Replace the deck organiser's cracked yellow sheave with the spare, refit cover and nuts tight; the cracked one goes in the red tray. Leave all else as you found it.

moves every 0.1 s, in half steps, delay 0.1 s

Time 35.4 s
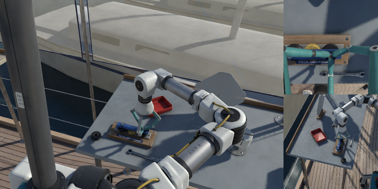C537 R511702446500600500582500443009t500490667i509505668m490505667e575626386

R499496498501354502500
R499496498500354500500
R499498498500354500500
R499498498500354500500e504510498
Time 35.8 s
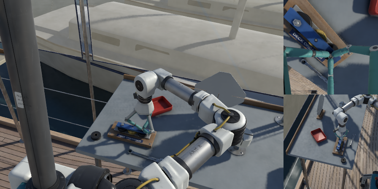C537 R510702446500600500597500523009t500489667i509505668m490505667e575627386

R499496498500354500500
R499496498500354500500
R500496500500356500500
R500498500500356500500e505508496
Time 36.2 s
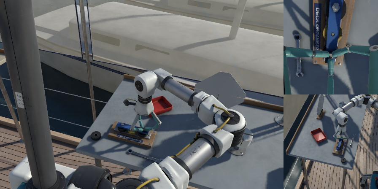C537 R510702446500600500548500588009t500489667i509505668m490505666e575629386

R500498500500354500500
R500498500500362500500
R500498500498400501500
R500498500498446501500
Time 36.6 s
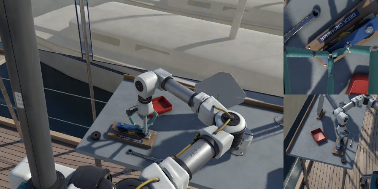C537 R510702446500600501470500595009t500490667i510505668m491505666e575630385

hold
hold
hold
hold
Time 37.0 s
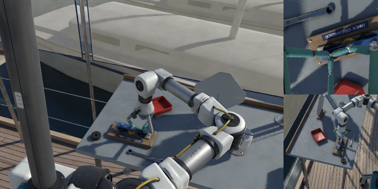C537 R511702446500600500455500590009t500490667i510505668m491506666e575630386

R497498499500506500500t500503499i496498498m502498499
R497498499500512500500t500501500i499500500m501500500
R497496499500528500500t500499500i501500500m499501500
R497496499500548500500t500498500i501501500m498501500
R497498499500582500500t500497500i502501500e501494497
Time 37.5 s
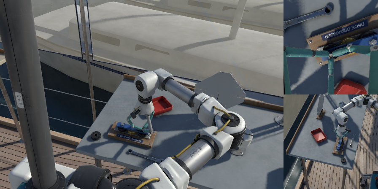C537 R511702446500600500461500592010t500489668i511505668m491506667e575630386

R497498499500612500500t500497500i502502500m497501500
R497498499500634500500t500496499i504503499m497502500
R497498499500642500500t500497500m497502501
R497498499500646500500i501502499m498501501e501492497
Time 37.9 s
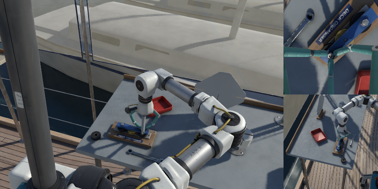C537 R511702446500600500525500597019t500484667i515508668m487508666e575629385

R497498499500646500500
R497496499500646500500
R497498497500646500500m499500500
R499498498500646500500e501492497
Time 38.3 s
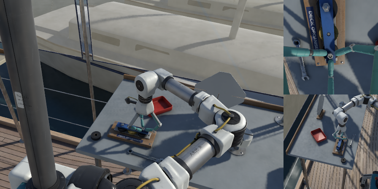C537 R511702446500600500589500546021t500483668i515509667m486508667e575628385

R499498498499646498500
R497496499500646500500
R497498499500644500500
R497498499500644500500e499490498
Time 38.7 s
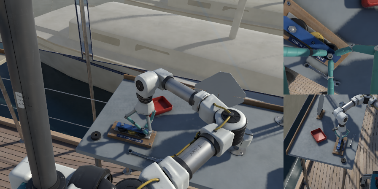C537 R511701446500600500593500464022t500483668i515509667m485508667e575626385

R499498498500646500500
R497496499500646500500
R497498497500646500500
R497498497500646500500e499490498
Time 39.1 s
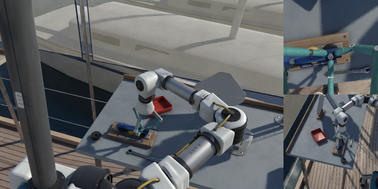C537 R511701446500600500536500407022t500483668i515509667m485508667e575624385

R497498499499646498500
R497496499499646498500
R497498499500646500500
R497498499500646500500e499490498
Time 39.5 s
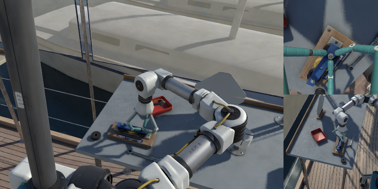C537 R511702446500600500465500406022t500483668i515509667m485508667e574622385

R497498499500646500500
R497498499500646500500
R497496499500638500500e497488499
R498498496500598500500
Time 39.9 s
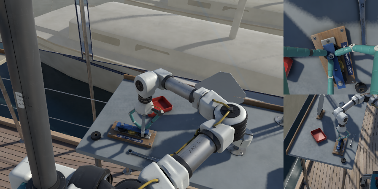C537 R511702446500600500404500474022t500483668i515509667m485508667e574620385

R499498498500554500500
R497498499
hold
hold
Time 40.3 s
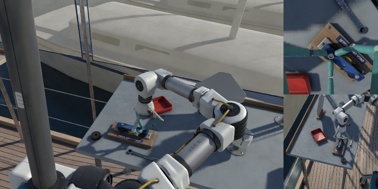C537 R511702446500600500400500507022t500483668i515509667m485508667e574619385

hold
R497498499500496500500t500505500i496497500m504498500
R497498499500494500500
R497498499500490500500t500505500i496497500m504498500
R499496498500486500500t500505500i496498500m504498500
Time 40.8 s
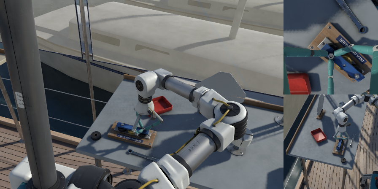C537 R511702446500600500400500505014t500488668i512507667m488507667e574619385

R499496498500474500500t500505500i499500500m504498500
R497498499500458500500t500500499m504498500
R497498499500424500500t500502498i497497498m502499498
R497498497500392500500t500504496i494495496m505497496e501510502
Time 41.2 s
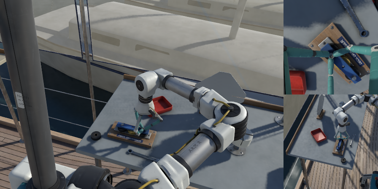C537 R511701446500600500401500488011t500489668i511507668m490506668e574620385

R497498497500368500500m504498497
R497498497500358500500t500504498m505498497
R497498499502354499500t500504498m506497497
R499496498502354499500t500505498i494496497e505514498
